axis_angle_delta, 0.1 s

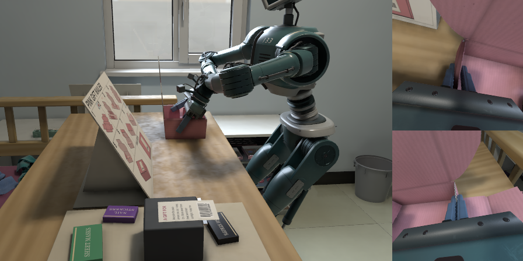R 452 -128 58, 88 9 -47, 10 -99 0, 2. L 443 99 40, 54 -1 -84, -1 -100 1, 16. Base. Camera 543 1409 458, -12 -94 -31, -99 12 2

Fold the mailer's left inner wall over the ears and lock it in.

right position: 0.1 -0.1 -1.4; rotation: -0.33 0.94 0.12 1.6; gripper: 0.0
left position: 0.2 0.2 -0.9; rotation: 0.09 0.99 0.04 0.5; gripper: 1.4
base: 0.0 0.0 0.0
